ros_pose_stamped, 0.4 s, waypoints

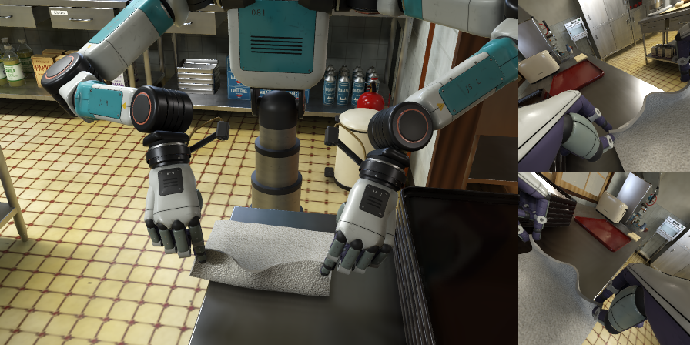R 594 -58 858, 4 16 -99, 97 24 7, 0, tips 17 38 122, 22 55 121, 6 36 87, -9 31 78, -18 32 70. L 594 141 858, 3 -29 -96, -99 10 -6, 0, tips 16 -39 122, 21 -56 121, 6 -34 79, -9 -30 71, -17 -31 63. Camera 1120 110 1321, -85 -12 -51, -14 99 0
right_pose: {position: {x: 0.5935, y: -0.0584, z: 0.8580}, orientation: {x: -0.611, y: -0.788, z: -0.073, w: 0.033}}
right_gripper: {position: 0.0000}
right_thumb: {thumb_x: 0.0166, thumb_y: 0.0384, thumb_z: 0.1224}
right_index: {index_x: 0.0216, index_y: 0.0553, index_z: 0.1212}
right_middle: {middle_x: 0.0061, middle_y: 0.0364, middle_z: 0.0869}
right_ring: {ring_x: -0.0088, ring_y: 0.0312, ring_z: 0.0783}
right_little: {little_x: -0.0182, little_y: 0.0324, little_z: 0.0700}
left_pose: {position: {x: 0.5935, y: 0.1410, z: 0.8576}, orientation: {x: 0.658, y: -0.738, z: 0.120, w: 0.087}}
left_gripper: {position: 0.0000}
left_thumb: {thumb_x: 0.0161, thumb_y: -0.0393, thumb_z: 0.1219}
left_index: {index_x: 0.0214, index_y: -0.0556, index_z: 0.1213}
left_middle: {middle_x: 0.0063, middle_y: -0.0338, middle_z: 0.0787}
left_ring: {ring_x: -0.0086, ring_y: -0.0302, ring_z: 0.0714}
left_little: {little_x: -0.0175, little_y: -0.0309, little_z: 0.0634}

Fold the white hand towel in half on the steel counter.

right_pose: {position: {x: 0.5279, y: -0.0555, z: 0.8633}, orientation: {x: -0.598, y: -0.787, z: -0.141, w: -0.056}}
right_thumb: {thumb_x: 0.0165, thumb_y: 0.0434, thumb_z: 0.1207}
right_index: {index_x: 0.0204, index_y: 0.0516, index_z: 0.1201}
right_middle: {middle_x: 0.0062, middle_y: 0.0357, middle_z: 0.0866}
right_ring: {ring_x: -0.0089, ring_y: 0.0312, ring_z: 0.0776}
right_little: {little_x: -0.0176, little_y: 0.0325, little_z: 0.0702}
left_pose: {position: {x: 0.5354, y: 0.1442, z: 0.8626}, orientation: {x: 0.637, y: -0.747, z: 0.192, w: -0.001}}
left_gripper: {position: 0.0003}
left_thumb: {thumb_x: 0.0161, thumb_y: -0.0434, thumb_z: 0.1206}
left_index: {index_x: 0.0208, index_y: -0.0523, index_z: 0.1205}
left_ring: {ring_x: -0.0089, ring_y: -0.0301, ring_z: 0.0697}
left_little: {little_x: -0.0166, little_y: -0.0311, little_z: 0.0635}
